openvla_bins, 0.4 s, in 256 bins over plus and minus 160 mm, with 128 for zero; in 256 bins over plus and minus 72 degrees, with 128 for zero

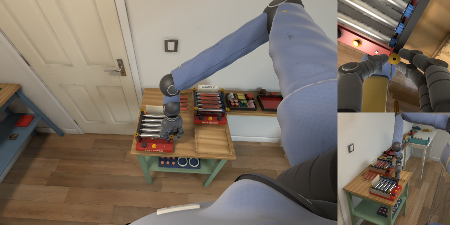R 16 134 869, 1 62 78, 94 -27 20, 16, tips 0 -22 177, 15 19 178, -15 16 179. Base. Head -19 51. Camera 880, 0 -63 -78

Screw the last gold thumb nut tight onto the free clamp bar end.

126 127 129 128 175 187 0 128 137 124 128 121 126 128 122 126 128 128 128 128 128
